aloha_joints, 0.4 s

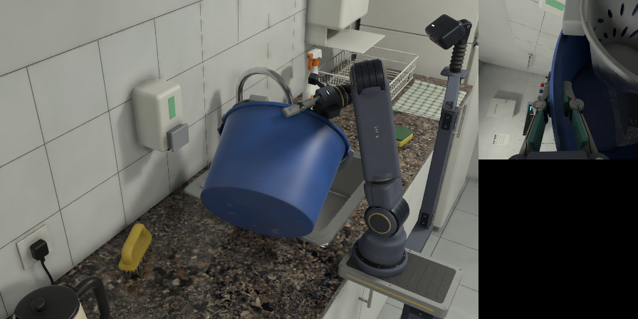R joints 3 15 -61 117 76 113 -64, 427 -97 1261, 58 80 -17, 20 -34 -92, 12. Camera -133 991 1877, 47 -71 -53, -84 -55 -1
[0.046, 0.265, -1.073, 2.034, 1.332, 1.976, -1.109, 0.12]

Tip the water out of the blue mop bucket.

[0.548, 0.341, -0.568, 2.015, 1.386, 2.010, -1.041, 0.00]
